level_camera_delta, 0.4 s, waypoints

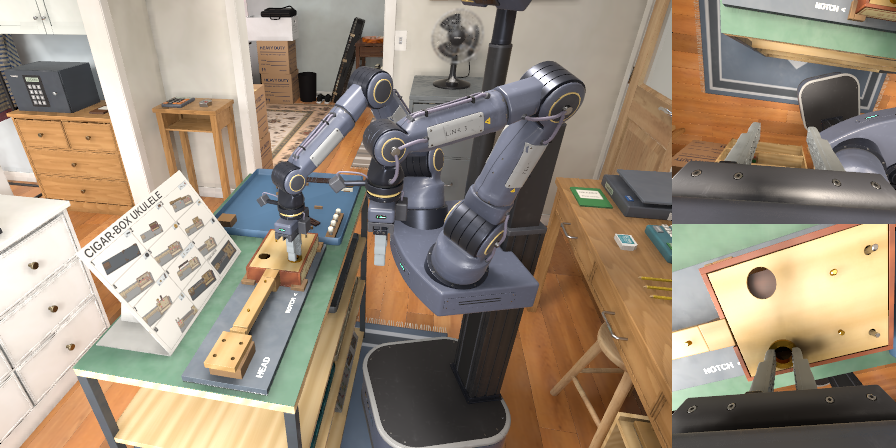R -122 670 976, 0 100 0, 37 0 93, 20. L 82 489 722, 0 100 0, 16 0 99, 58. Base. Camera 1606, -1 51 86, 100 2 0

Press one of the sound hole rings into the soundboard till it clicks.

R500512501500500500500 L500500500 B500500500
